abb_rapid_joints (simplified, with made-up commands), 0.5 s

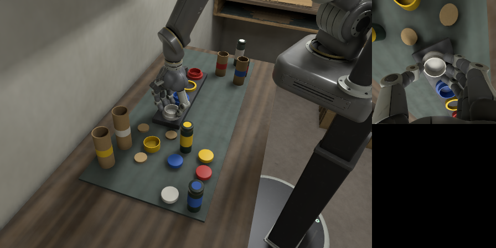R joints -59 49 -27 114 39 32 -7, 449 281 71, 1 0 -100, 100 -7 1, 52, tips 0 -36 176, 30 30 177, 0 39 179, -30 30 177. Torso joints 912. Base. Camera -109 875 720, 47 -58 -67, -75 -67 5
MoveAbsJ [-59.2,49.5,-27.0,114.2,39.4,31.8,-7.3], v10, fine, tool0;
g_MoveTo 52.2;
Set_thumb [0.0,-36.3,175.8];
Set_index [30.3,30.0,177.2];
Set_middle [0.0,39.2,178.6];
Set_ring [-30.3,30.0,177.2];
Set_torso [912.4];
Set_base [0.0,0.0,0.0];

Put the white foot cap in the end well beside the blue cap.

MoveAbsJ [-59.6,48.7,-27.5,114.5,38.7,32.4,-7.0], v20, fine, tool0;
g_MoveTo 63.6;
Set_thumb [0.0,-43.7,175.9];
Set_index [30.3,38.8,177.2];
Set_middle [0.0,46.3,178.7];
Set_ring [-30.3,38.8,177.2];
